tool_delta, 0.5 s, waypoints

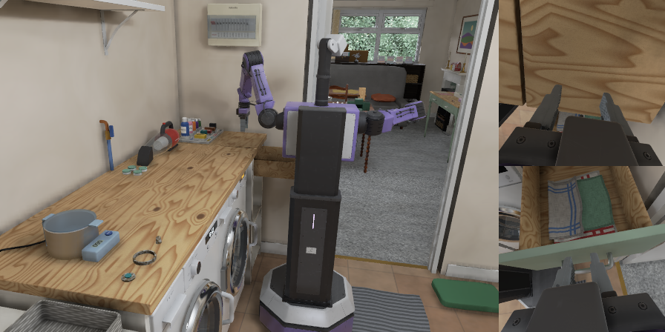R 472 620 2090, -67 73 14, 21 0 98, 28. L -24 515 2152, 0 100 1, 21 -1 98, 62. Base. Camera 1509, 0 33 94, 100 -1 0

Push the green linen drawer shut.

R468500533500514499490 L500500500 B500500500
